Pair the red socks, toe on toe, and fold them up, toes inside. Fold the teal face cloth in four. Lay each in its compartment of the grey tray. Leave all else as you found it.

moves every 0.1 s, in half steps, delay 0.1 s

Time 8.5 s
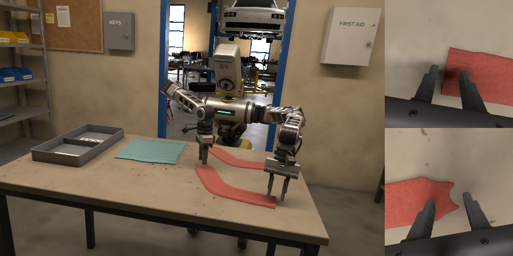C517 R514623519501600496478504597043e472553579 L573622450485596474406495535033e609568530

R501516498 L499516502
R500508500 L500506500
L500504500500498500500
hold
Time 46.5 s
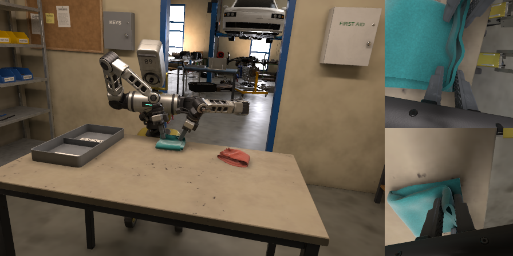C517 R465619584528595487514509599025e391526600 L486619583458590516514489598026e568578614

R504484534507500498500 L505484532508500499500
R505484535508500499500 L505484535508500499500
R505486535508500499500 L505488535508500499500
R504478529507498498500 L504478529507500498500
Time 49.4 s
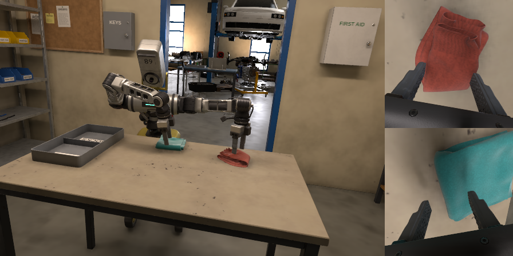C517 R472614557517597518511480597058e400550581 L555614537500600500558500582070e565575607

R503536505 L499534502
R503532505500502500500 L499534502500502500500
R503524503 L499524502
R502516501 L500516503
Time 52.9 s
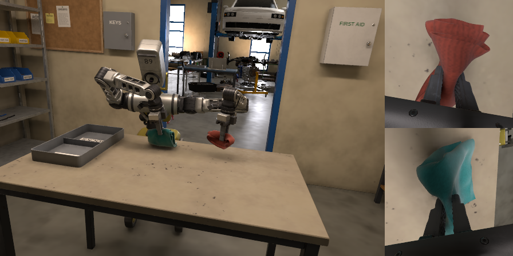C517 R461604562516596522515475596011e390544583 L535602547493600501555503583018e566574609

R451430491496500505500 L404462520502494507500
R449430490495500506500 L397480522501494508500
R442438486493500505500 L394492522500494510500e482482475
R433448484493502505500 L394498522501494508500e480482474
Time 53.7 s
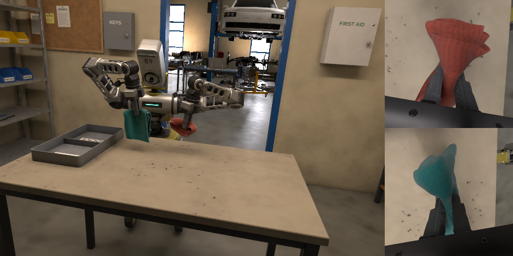C517 R435582557512598515517483597011e372534593 L493595556483599501548507588018e556564596

R413500481496500505500 L394500522501494508500e455476461
R413500484495500503500 L394498522501494508500e449474461
R413500484493502505500 L393500521500492510500e443476462
R414500482493502505500 L394500522500492510500e439478464
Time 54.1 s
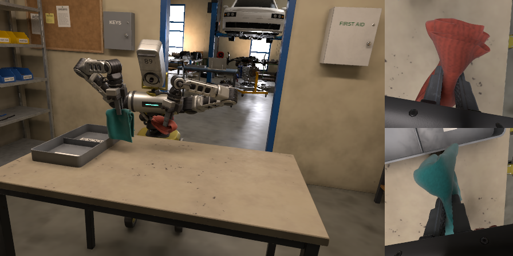C517 R413581553509599512517487598011e360536597 L466595562477597501543509590018e546559587

R413500481493500505500 L394498522498494509500e434476464
R413500481493500505500 L393498521498494509500e427476466
R414500482493502505500 L393500521498494509500e423478471
R414500482493502505500 L394500522498494509500e419480476
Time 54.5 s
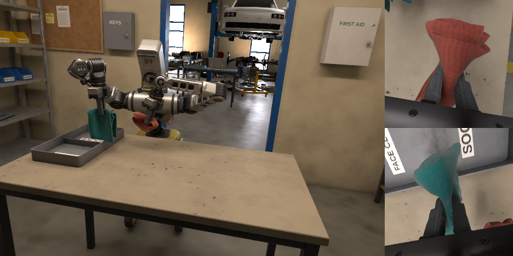C517 R394581548506600508518491598011e350538601 L442595567472596499538512592018e530553579

R414506482493500505500 L394500522498494509500e417480482
R419520483493500505500 L394500522501494508500e413482486
R432542486493500505500 L394500520501492508500e411484492
R447562486495500506500 L394498520498492509500e410486497
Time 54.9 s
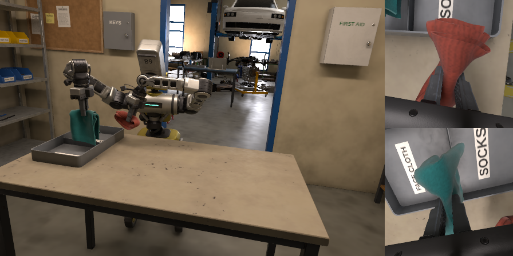C517 R375584545503600503519496598011e342542605 L419595572467594498533513593018e511549574

R464574481496500505500 L394498522498494509500e411490502
R476578475496500502500 L394500522498494509500e408492508
R482574465500500500500 L394508520497492510500e412498513
R487568453506500499500 L398518518498490512500e418504516
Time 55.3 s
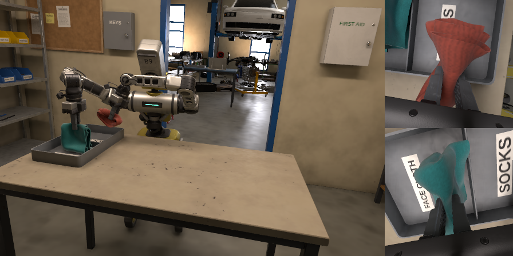C517 R368601540501600502519498598011e337548605 L395595577462592496528516595018e491547575

R489562447507502501500 L416544514500492510500
R489558447506500499500 L437568511498494509500
R491550454504500498500 L459578506497494507500
R493540461503500500500 L479576501498496506500
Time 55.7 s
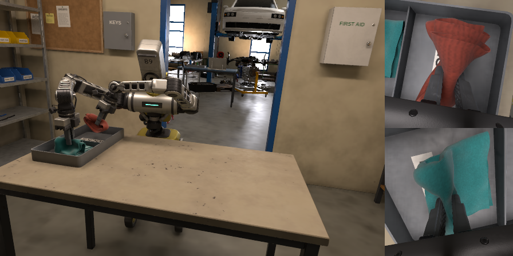C517 R365615529502600508519492598011e342555595 L378607581456590493522518596018e474550577

R496530471503500500500 L490560500499496504500e487516497
R496522479 L494542501499496504500e492506501
R499510489 L497520500
L500506500
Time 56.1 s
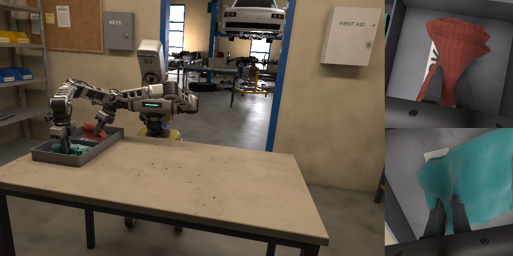C517 R364620523502599510519490598011e347560588 L375618582454588491519520596018e471554576

hold
hold
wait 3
R498502490500500500510 L498506499500498500510
R497500482500500500525 L498510499500500500538
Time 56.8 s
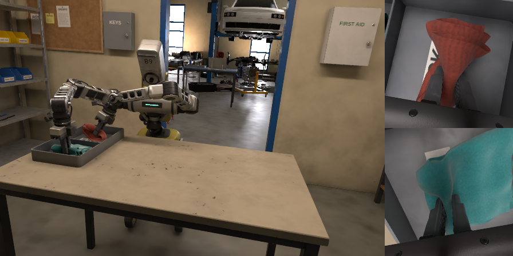C517 R364620523502600510519490598011e347561588 L375619581454588491519520596021e471554576

R495494475 L500508500
R494484472 L500502500500500500524
R496470476500500500497 L500492500
R497456485 L500478500
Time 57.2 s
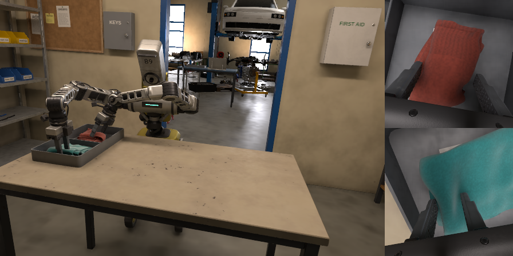C517 R363618517502599510519490598036e353562584 L375620581454588491519520596080e470555576

R498440496 L500450500
R501430506499500502534 L502428504500500500510
R503428525 L502416520e508460519
R503430544500500500540 L501416537500500500512
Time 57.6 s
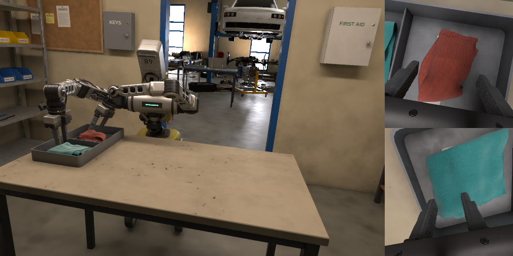C517 R363604517502600510519490598053e357559583 L376608582454588491519520596090e472552577

R500440551500500500526e465454544 L502426548
R502450548500500500532e470460540 L504440552500500500508
R504460539e479472532 L503454547
R502470530 L502466535
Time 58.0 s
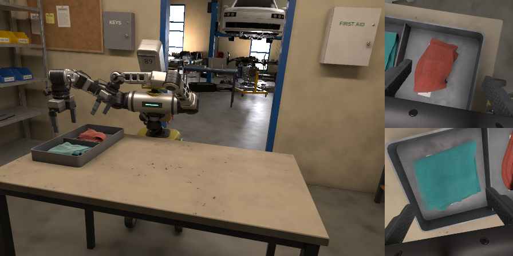C517 R363593526502600509519491598109e350549592 L376593591454588491519520596110e473543582

R500486516 L501482518
R501496506
hold
L500500500
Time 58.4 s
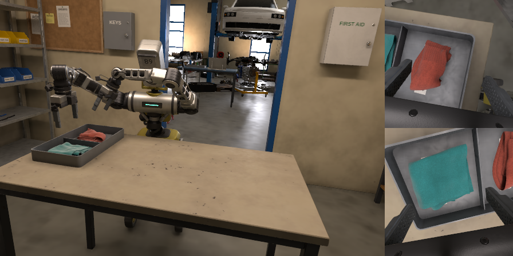C517 R363589531502600509519490598110e348547595 L376589596454588491519520596110e472540585

hold
hold
hold
hold
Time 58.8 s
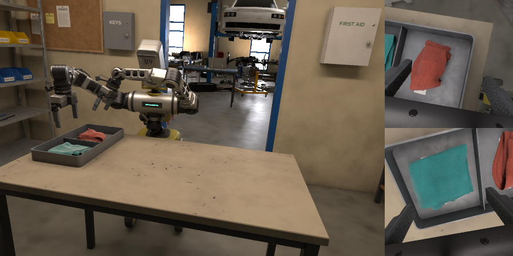C517 R363589531502600510519490598110e348547595 L376589596454588491519520596110e472540585

hold
hold
hold
hold
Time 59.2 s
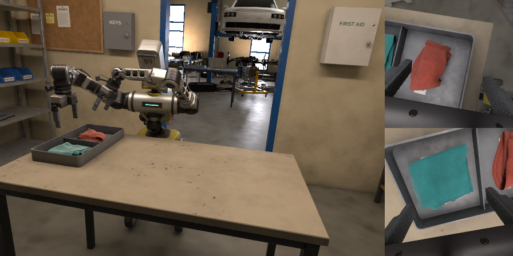C517 R363589531502600510519490598110e348547595 L376589596454588491519520596110e472540585

done
